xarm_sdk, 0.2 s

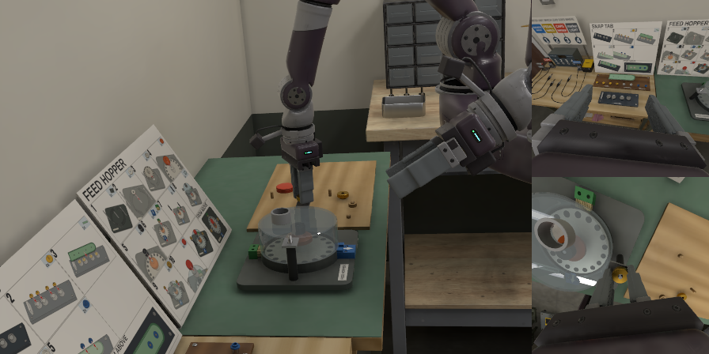R 416 -226 112, 0 0 -100, 17 -99 1, 26. L 400 349 338, 85 -15 -50, -29 -93 -23, 94. Base. Camera 699 1215 678, -13 -93 -33, -98 18 -10
right.set_servo_cartesian([416.0, -226.2, 112.0, 179.7, 0.0, 9.8])
right.set_gripper_position(239)
left.set_servo_cartesian([400.0, 349.4, 338.2, -155.5, -56.7, -38.3])
left.set_gripper_position(850)
base.move(0.0, 0.0, 0.0)

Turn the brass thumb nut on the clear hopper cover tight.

right.set_servo_cartesian([416.1, -227.1, 113.3, 179.7, 0.0, 6.6])
right.set_gripper_position(3)
left.set_servo_cartesian([399.8, 349.1, 338.3, -155.3, -56.7, -38.4])
base.move(0.1, 0.2, 0.0)
